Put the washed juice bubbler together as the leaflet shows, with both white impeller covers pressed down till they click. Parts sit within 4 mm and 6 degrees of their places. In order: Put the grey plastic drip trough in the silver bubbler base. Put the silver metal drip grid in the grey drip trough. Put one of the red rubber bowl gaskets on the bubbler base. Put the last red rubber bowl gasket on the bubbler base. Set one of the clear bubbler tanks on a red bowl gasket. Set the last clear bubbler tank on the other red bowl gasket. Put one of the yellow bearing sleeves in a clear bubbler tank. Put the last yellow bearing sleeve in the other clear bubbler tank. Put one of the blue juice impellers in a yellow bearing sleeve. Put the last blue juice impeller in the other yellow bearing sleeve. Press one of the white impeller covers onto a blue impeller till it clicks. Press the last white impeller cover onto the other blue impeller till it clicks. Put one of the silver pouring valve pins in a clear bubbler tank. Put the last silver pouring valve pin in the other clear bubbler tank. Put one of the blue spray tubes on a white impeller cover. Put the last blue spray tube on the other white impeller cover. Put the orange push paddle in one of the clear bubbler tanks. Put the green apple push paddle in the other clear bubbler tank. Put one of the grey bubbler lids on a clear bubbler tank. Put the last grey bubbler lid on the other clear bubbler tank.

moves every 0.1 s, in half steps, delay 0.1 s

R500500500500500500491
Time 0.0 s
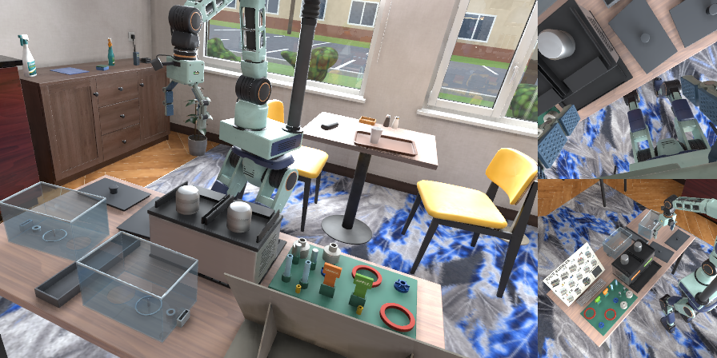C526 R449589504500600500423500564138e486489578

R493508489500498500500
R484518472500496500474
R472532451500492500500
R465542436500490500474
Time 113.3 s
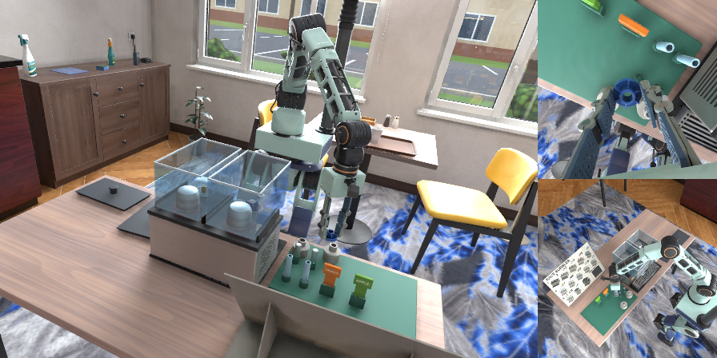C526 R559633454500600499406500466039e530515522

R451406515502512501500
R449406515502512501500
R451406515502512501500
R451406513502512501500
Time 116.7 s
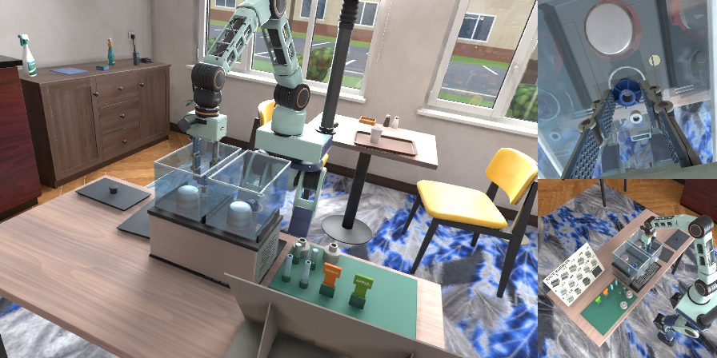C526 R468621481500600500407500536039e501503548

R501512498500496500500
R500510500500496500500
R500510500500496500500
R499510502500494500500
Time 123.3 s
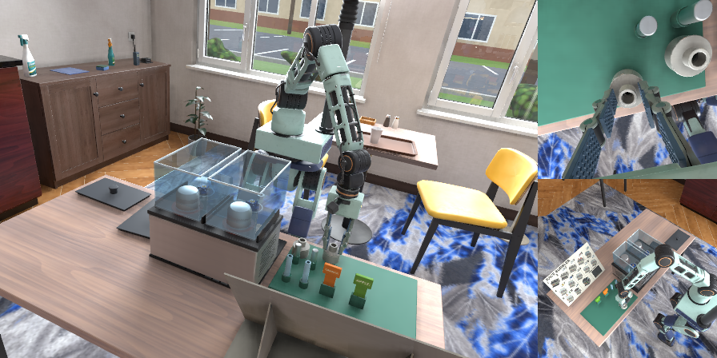C526 R571662470500600500407500537025e542523515

hold
hold
hold
hold
R500478500
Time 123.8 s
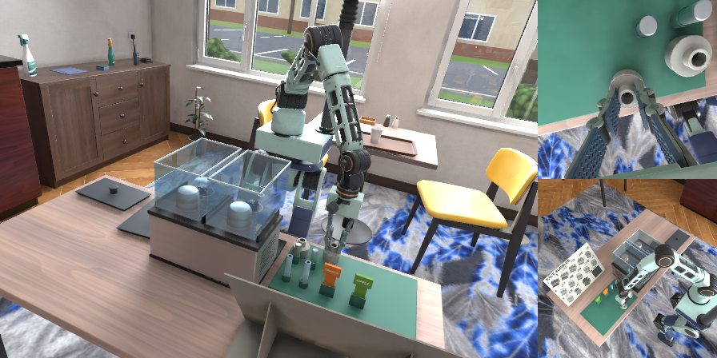C526 R572662470500600500407500537024e542523515

R498454499
R496430501
R491418501
R477404499
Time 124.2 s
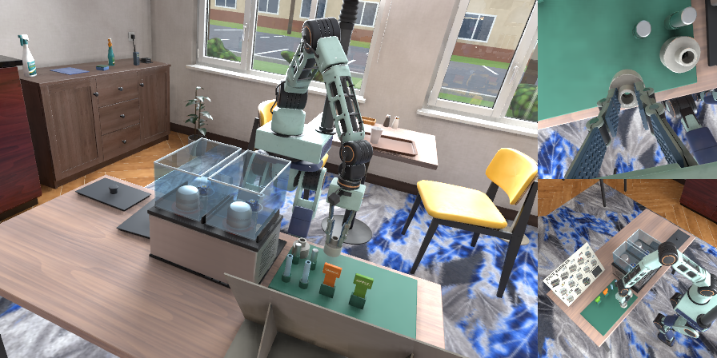C526 R571651470500600500407500537024e540515522

R463400498e459452547
R454402497
R454408497
R454406497
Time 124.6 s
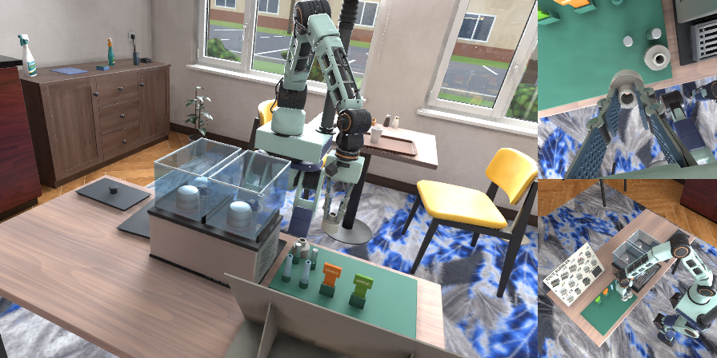C526 R563630469500600500407500537024e532505533

R453404497
R453402497
R454404497
R453406497
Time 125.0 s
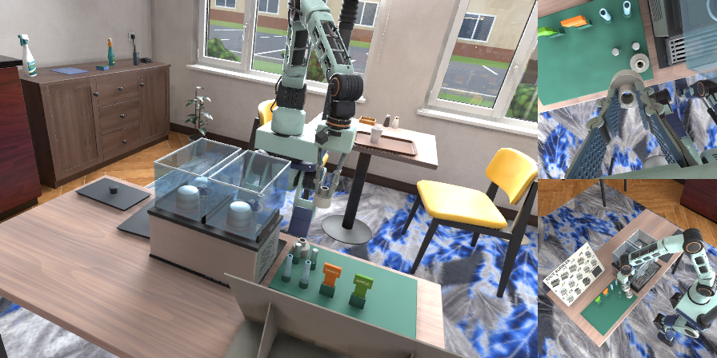C526 R552609469500600500407500537024e528498545

R451406496
R446408497
R440416497
R426436494
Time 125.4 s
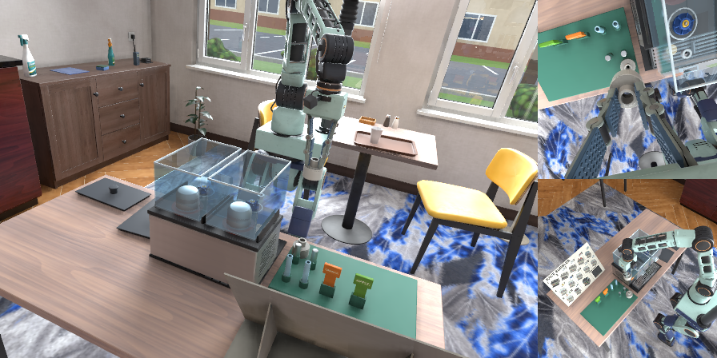C526 R541588468500600500407500537024e526494552

R410456493
R399482494
R394502494
R404528496
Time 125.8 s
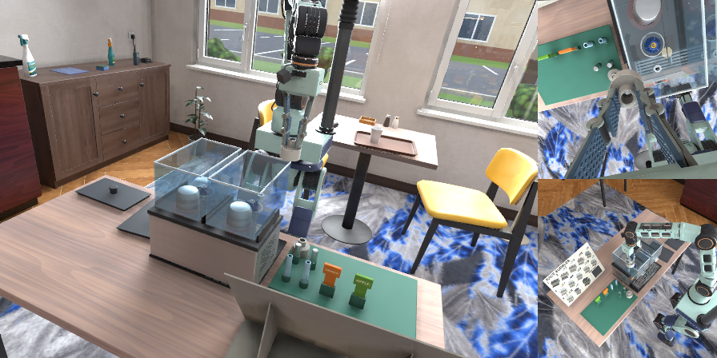C526 R521580467500600500407500537024e521495553

R419546496
R444568498
R472582497
R490588499
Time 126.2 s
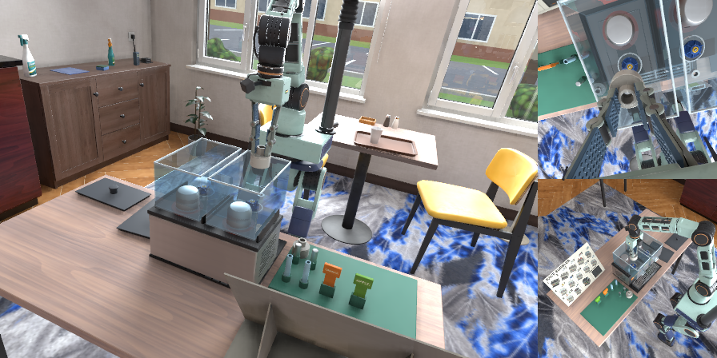C526 R506592466500600501407500537024e516497549

R497584501
R501566503
R502548501
R501526498
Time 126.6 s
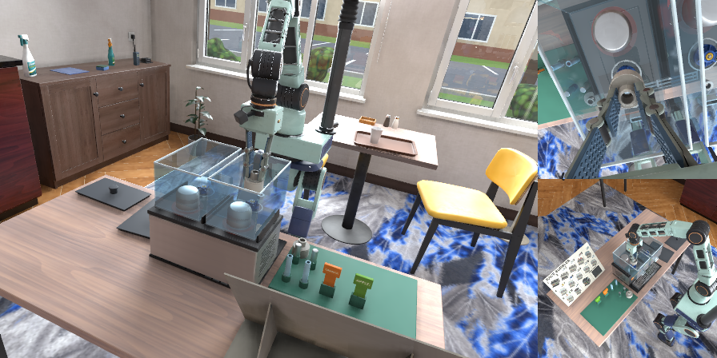C526 R505608466500600500407500537024e514500544

R500512500
hold
hold
hold
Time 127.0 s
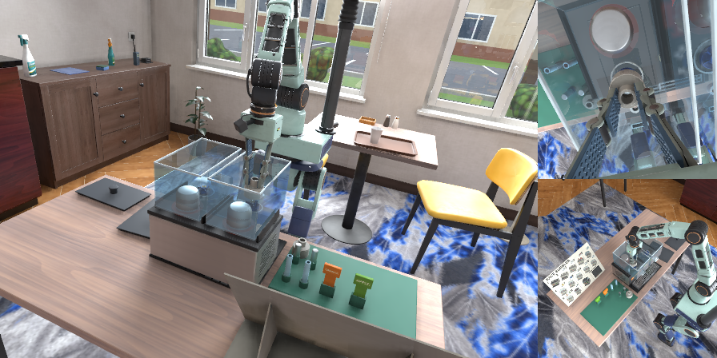C526 R505611466500600500407500537024e514500544

R500512500
R501524498499500497500
R499528497e484510491
R498524499
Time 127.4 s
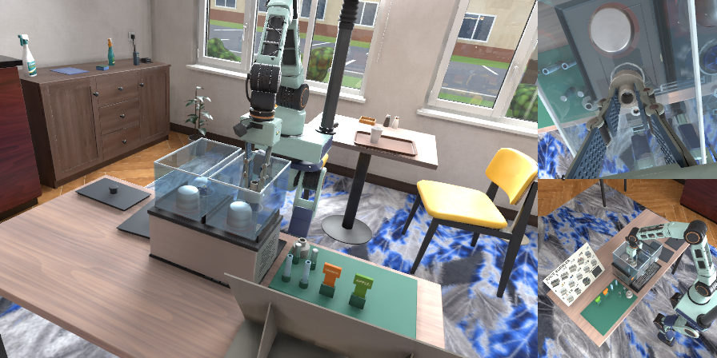C526 R505615466501600500407501537024e512502542

R500526500
R502526501
R500522500
R500518500
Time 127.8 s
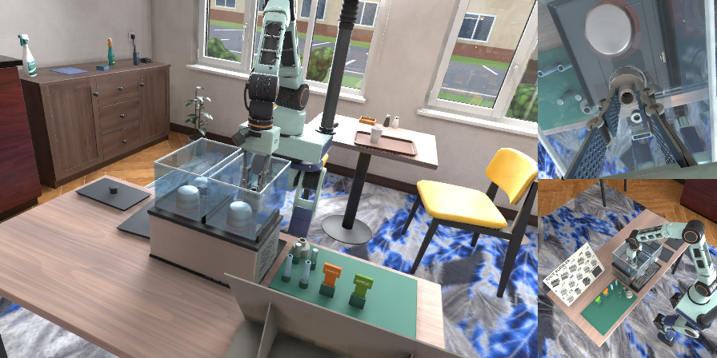C526 R505620466501600500407501537024e511503540

R500516500
R500518500
R500524500
R500530500
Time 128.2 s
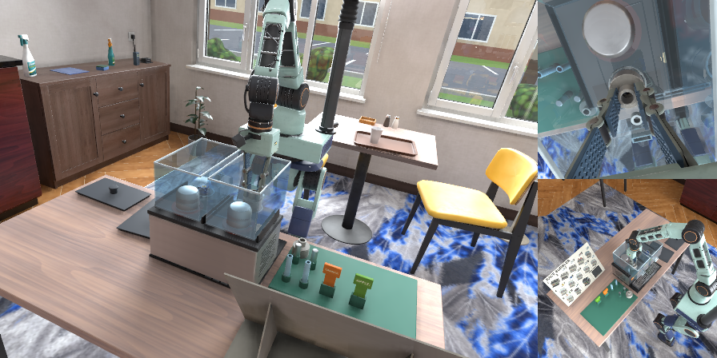C526 R505621466501600499407501537024e511504540

hold
hold
R500520500
R500512500
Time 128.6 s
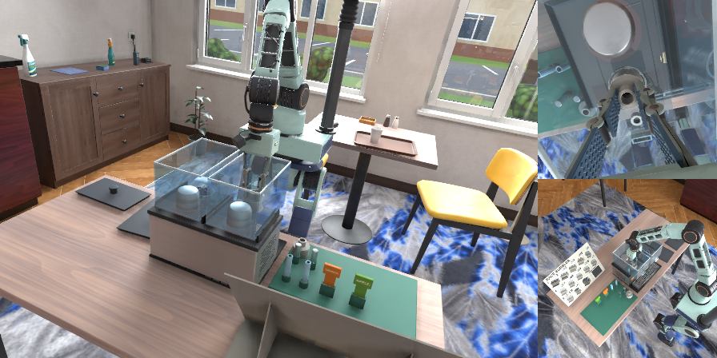C526 R505621466500600499407501537024e511504540

R500504500
R500496500
hold
R500494500500500500500
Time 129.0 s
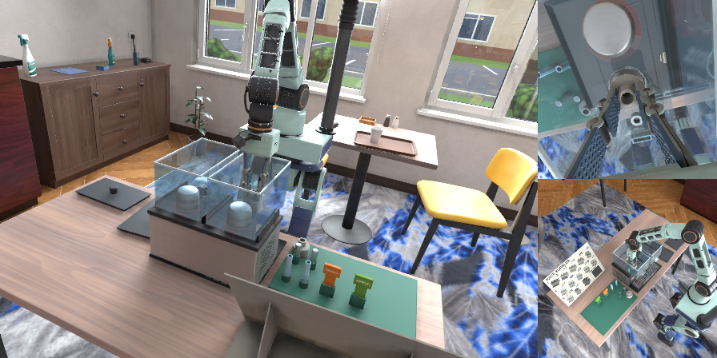C526 R505621466501600500407501537024e511504540

hold
hold
R500496500500500500514
hold
hold
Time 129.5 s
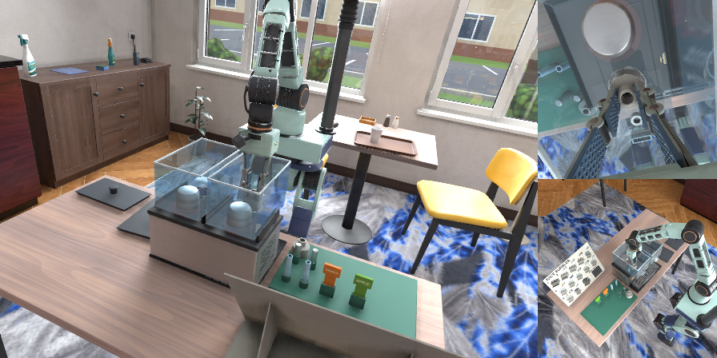C526 R505621466501600500407501537026e511503540

hold
R500498500
R500478500
R500452500
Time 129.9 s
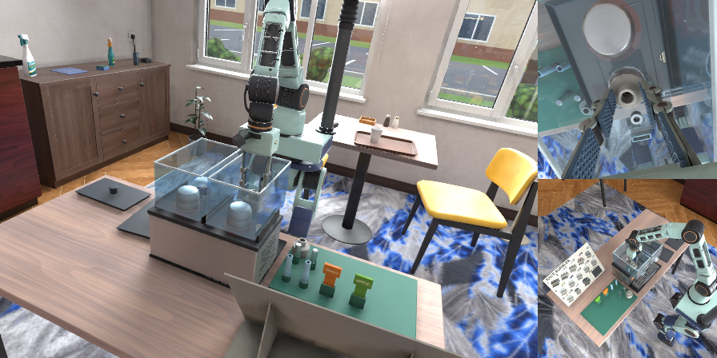C526 R505620466501600500407501537038e512503541

R500426500
R502410501
R510406501
R526408504
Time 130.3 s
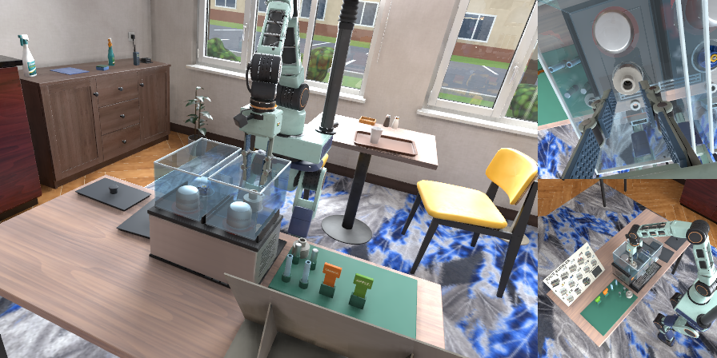C526 R506603466501600500407501537038e515498548

R556432508
R585462511
R599488514
R600498516502500501503
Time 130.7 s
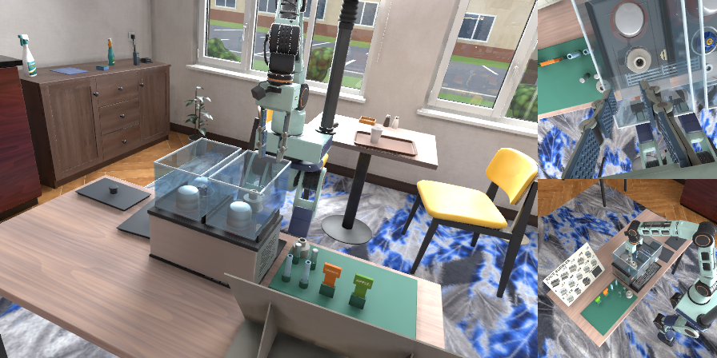C526 R520590468500600500407501537038e522495553

R602502517
R601510515500500500500
R582534513
R560560509
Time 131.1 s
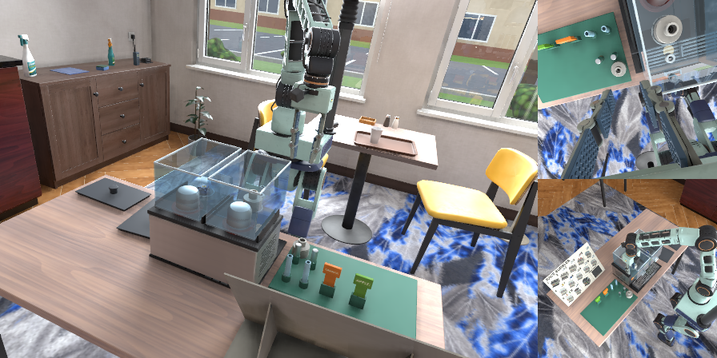C526 R541592472499600500407500537041e528494553

R532578504
R510584501
R502588501
R500584500
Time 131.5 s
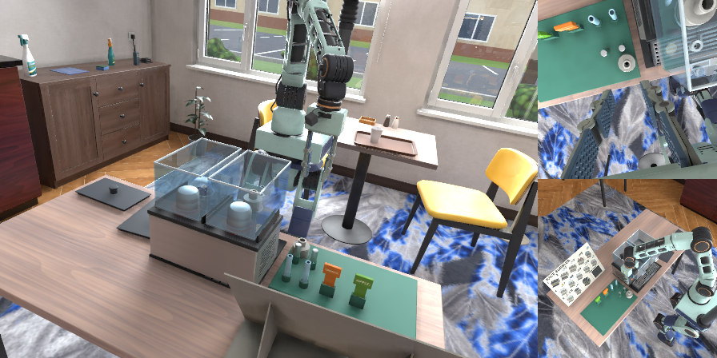C526 R547609473500600501407500537041e528497546

R499586502e489524458
R500584500
R500584500
R500586500
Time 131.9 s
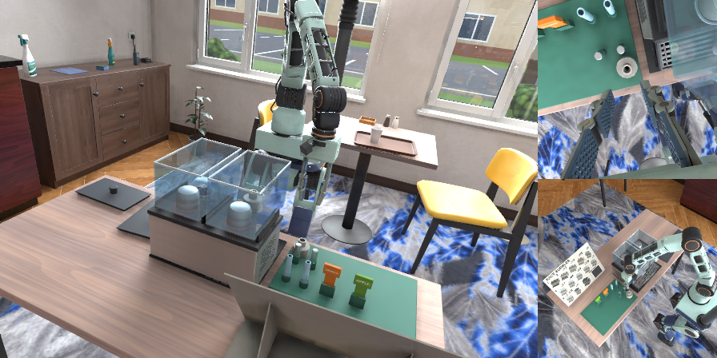C526 R547628473500600501407500537041e526503536

R498582499
R499580502
R500564500
R500546500
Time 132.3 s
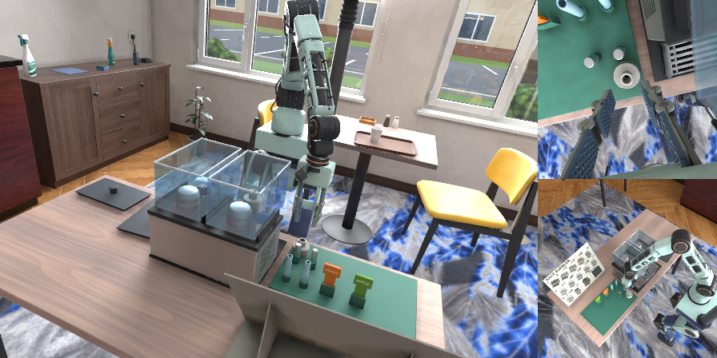C526 R547646473500600501407500537041e527511526

R500522500
hold
hold
hold
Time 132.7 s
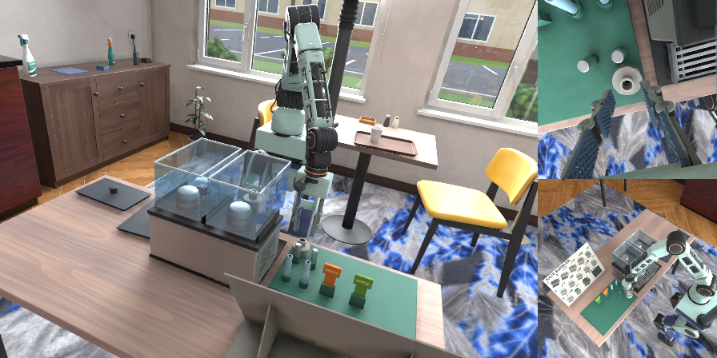C526 R547650473500600500407500537041e527512525

R500518500
R501538498
R499546497
R499542497
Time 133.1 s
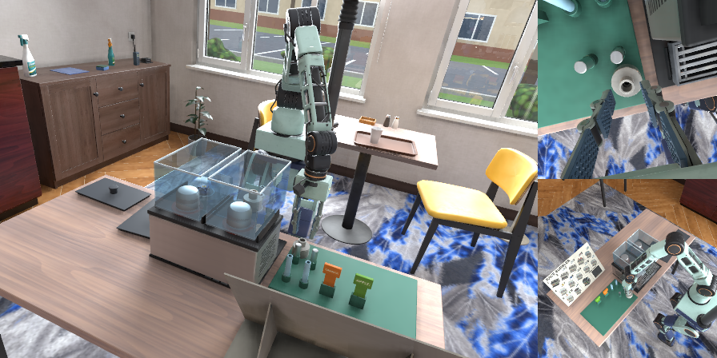C526 R547656472500600500407500537041e528516521

R500534500
R500526500
R500512500
R500504500
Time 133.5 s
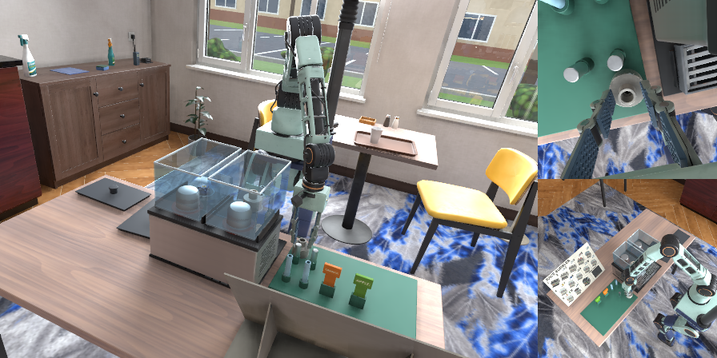C526 R547662472500600500407500537041e529520518

hold
R500500500500500500460
hold
hold
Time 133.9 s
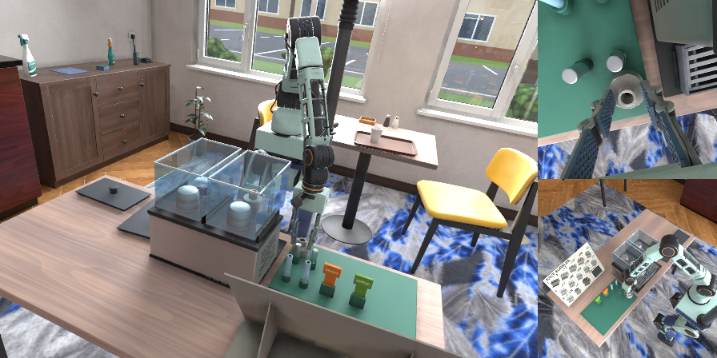C526 R547663472500600500407500537034e529520518

hold
hold
hold
hold
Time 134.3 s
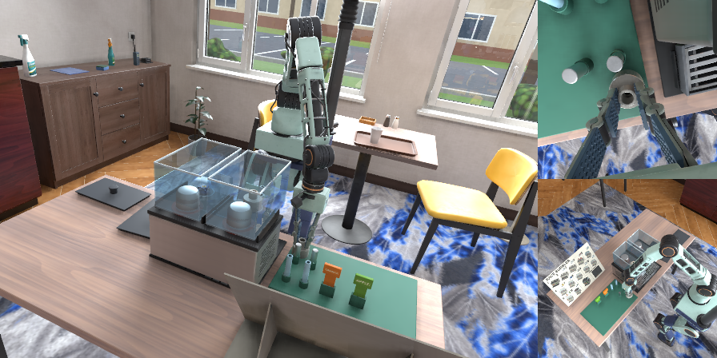C526 R547663472500600500407500537024e529520518

hold
R500478500
R500452500
R502428501
R500414500
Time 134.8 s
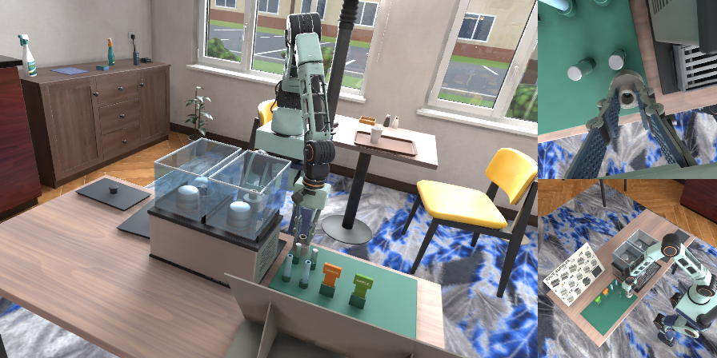C526 R547656472500600500407500537024e528514523

R500400500e486452554
R500394500e487454557
R500394500
R500394500
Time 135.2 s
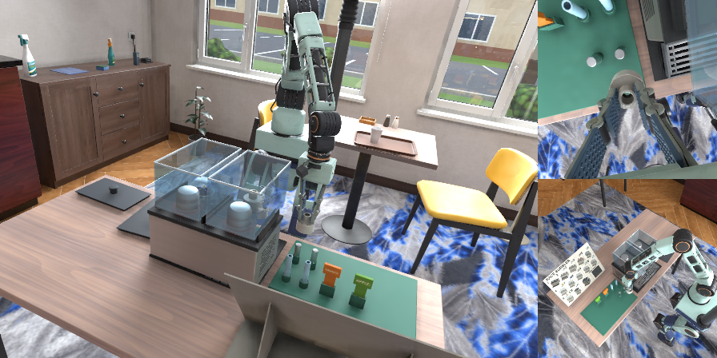C526 R547633472500600499407500537024e526503536

R500394500
R501392498
R503392499
R500394500
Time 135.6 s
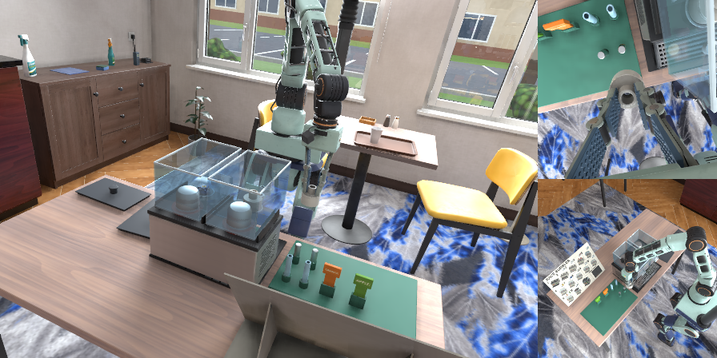C526 R547610472500600500407500537024e527496548

R494394500
R483398501
R454418504
R424442506
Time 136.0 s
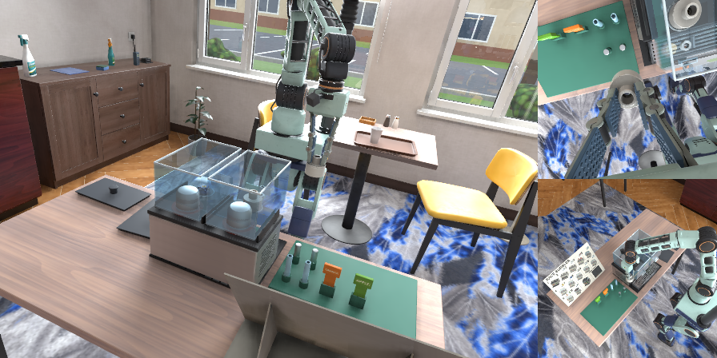C526 R545587473500600500407500537024e528492557

R402472510
R391490510
R392500513
R391498512
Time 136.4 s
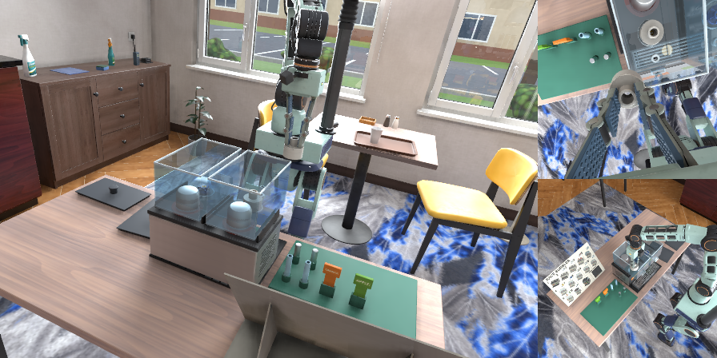C526 R523582475501600500407501537024e524491561

R391498512
R391498512
R395500511
R392500513
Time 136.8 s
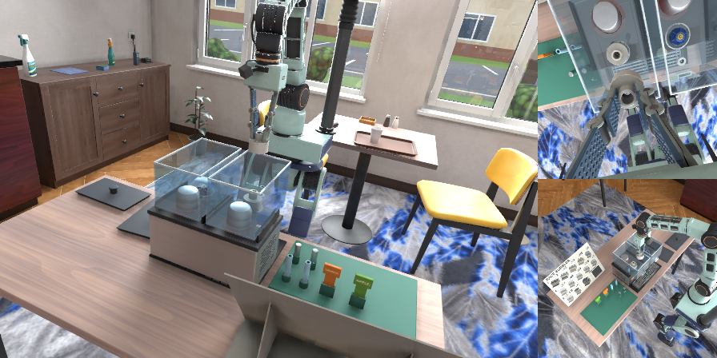C526 R500581478501600500407501537024e519492561

R391498512
R395500511
R408518511
R423540510e461514489
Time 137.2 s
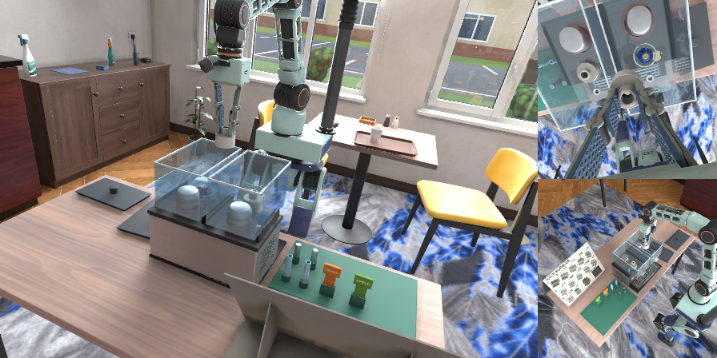C526 R476582480501600500407500537024e511495558

R456564504
R485582501
R500588500
R502584501
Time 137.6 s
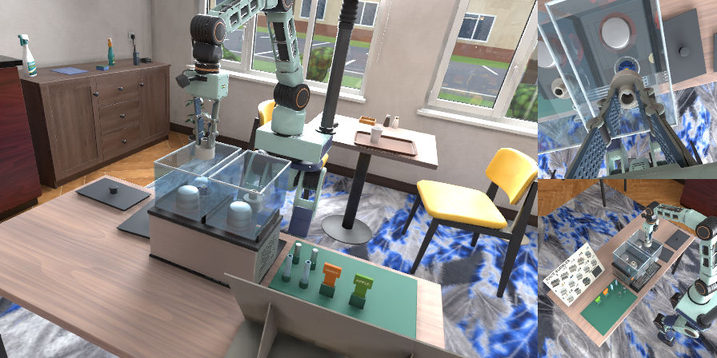C526 R468597481500600501407500537024e506498554

R500568500
R500548500
R502528501
R502514501
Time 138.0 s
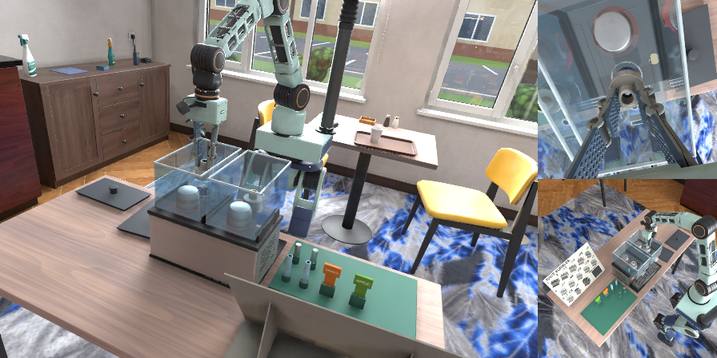C526 R468610481500600500407500537024e503500551

R500504500
hold
hold
hold
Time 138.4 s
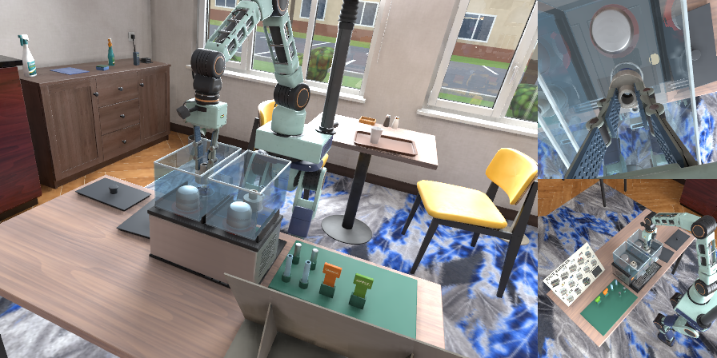C526 R468611481500600500407500537024e503500551

R501512498
R501524498
R501528498
R500522500
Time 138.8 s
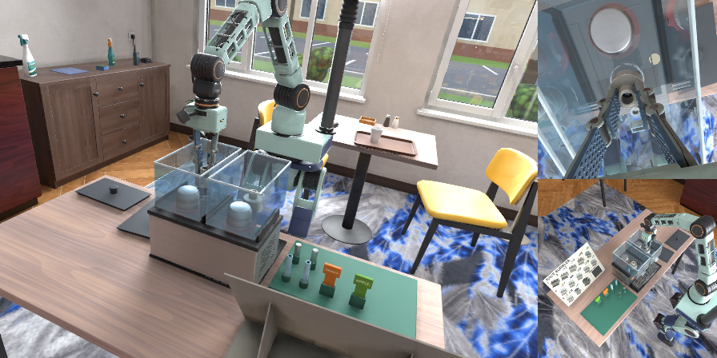C526 R468615481500600500407500537024e502502549

R502522501
R500526500
R500524500
R500518500
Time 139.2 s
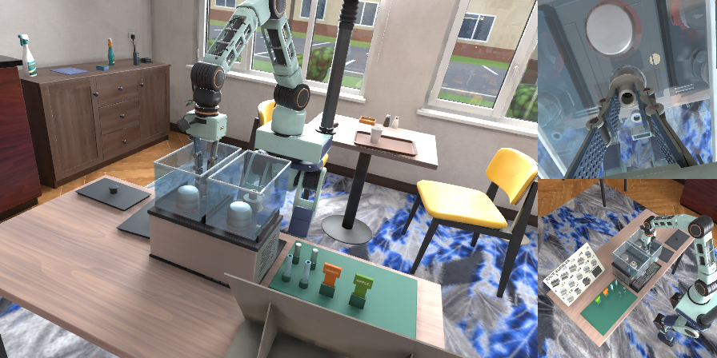C526 R468621481500600500407500537024e501503547

R500514500
R500520500
R500524500
R499528502
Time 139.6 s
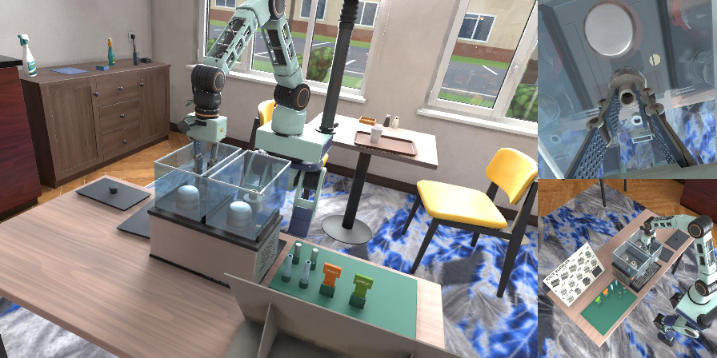C526 R468621481500600500407500537024e500503547

R500528500
hold
hold
R500520500
R500512500
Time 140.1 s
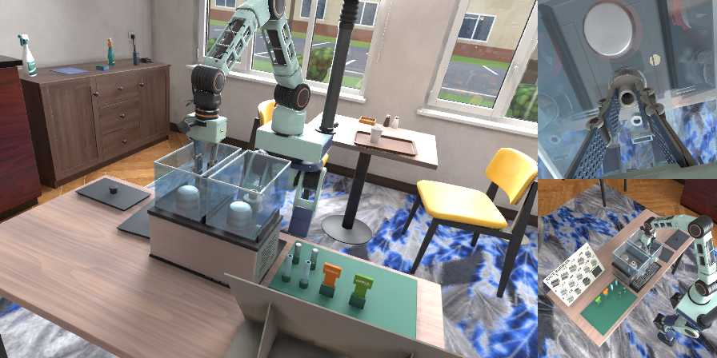C526 R468621481500600500407500537024e500503547

R500504500
R500496500
R500494500
hold
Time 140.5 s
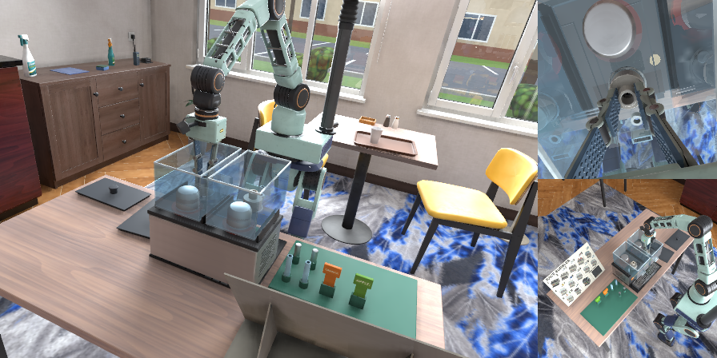C526 R468621481500600500407500537024e501503547

hold
hold
R500496500500500500514
hold
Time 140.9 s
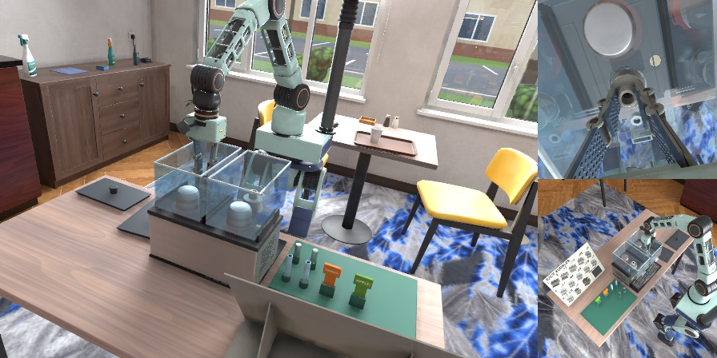C526 R468621481500600501407500537026e501503547

hold
hold
R500488500
R500464500
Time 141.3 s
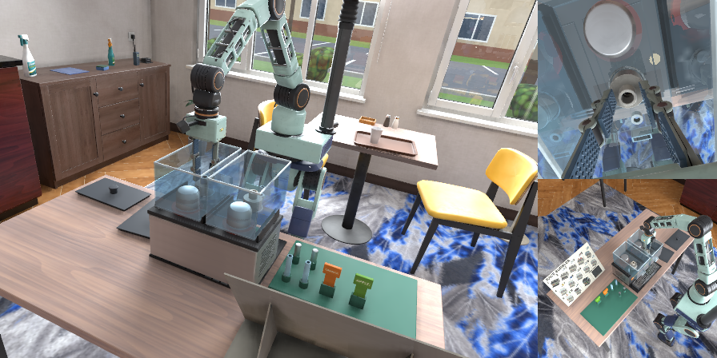C526 R468619481500600501407500537038e501503548

R500436500
R502414501
R509402499
R521400494
